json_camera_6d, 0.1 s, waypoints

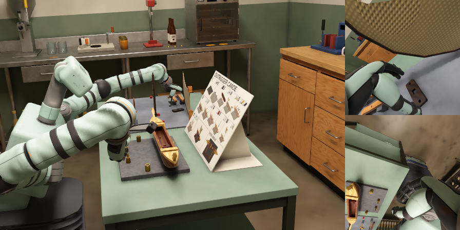R -125 77 1015, 13 -13 98, -36 92 17, 20, tips 13 23 105, 20 55 105, 5 56 105. L 27 -61 1964, 5 95 32, -89 19 -42, 72, tips 12 3 104, 20 -82 105, 5 -82 105. Base. Camera 626, -5 -95 -32
{"right": {"position": [-0.125, 0.077, 1.015], "rotation": [0.922, 0.380, -0.070, -0.365, 0.916, 0.166], "gripper": 0.020, "thumb": [0.013, 0.023, 0.105], "index": [0.020, 0.055, 0.105], "middle": [0.005, 0.056, 0.105]}, "left": {"position": [0.027, -0.061, 1.964], "rotation": [0.462, 0.267, -0.846, -0.886, 0.188, -0.425], "gripper": 0.072, "thumb": [0.012, 0.003, 0.104], "index": [0.020, -0.082, 0.105], "middle": [0.005, -0.082, 0.105]}, "base": [0.000, 0.000, 0.000]}

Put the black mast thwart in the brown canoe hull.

{"right": {"position": [-0.124, 0.077, 1.014], "rotation": [0.922, 0.380, -0.070, -0.365, 0.916, 0.166], "gripper": 0.020, "thumb": [0.013, 0.023, 0.105], "index": [0.020, 0.055, 0.105], "middle": [0.005, 0.056, 0.105]}, "left": {"position": [0.027, -0.035, 1.974], "rotation": [0.454, 0.267, -0.850, -0.890, 0.187, -0.416], "gripper": 0.072, "thumb": [0.012, 0.002, 0.104], "index": [0.019, -0.081, 0.105], "middle": [0.006, -0.082, 0.105]}, "base": [0.000, -0.001, 0.000]}
